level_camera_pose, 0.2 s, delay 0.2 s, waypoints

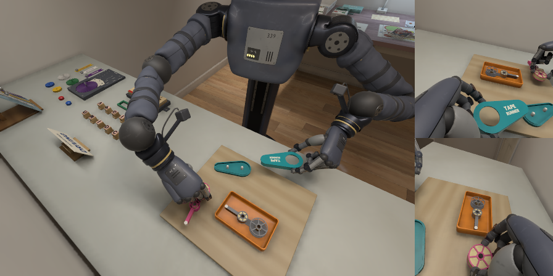R -28 478 253, 27 94 20, 61 -1 -79, 22, tips 15 20 124, 14 71 126, 6 44 64, -10 41 57, -21 41 52. L 231 458 326, -70 71 11, 17 1 99, 34, tips 15 -13 125, 15 -79 126, 6 -45 63, -10 -43 55, -22 -42 50. Base. Camera 535, -2 74 67, 100 3 0
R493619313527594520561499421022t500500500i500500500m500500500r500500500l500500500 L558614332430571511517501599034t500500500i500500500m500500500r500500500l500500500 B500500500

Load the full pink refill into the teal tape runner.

R502618320533594508527499404008t501514497i502485497m500501499r499503499l500501498 L557615331430571511517501599018t501484498i501516498
